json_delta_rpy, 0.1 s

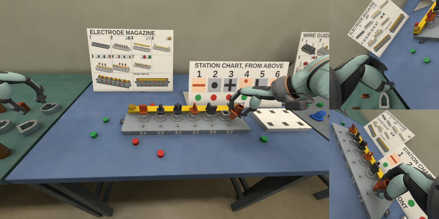R 575 -263 89, 4 14 -99, 89 44 10, 23, tips 13 21 104, 17 56 105, 3 57 105. L 563 341 137, 0 0 -100, -98 21 0, 35, tips 13 -15 105, 17 -63 106, 4 -63 105. Base. Head -3 18. Camera 292 -5 344, 76 -5 -65, -5 -100 2

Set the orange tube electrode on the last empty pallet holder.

{"right": {"position": {"x": 9.7, "y": 0.5, "z": 0.3}, "rotation": {"roll": 0.9, "pitch": -0.5, "yaw": -6.8}, "grip": 0.10}}
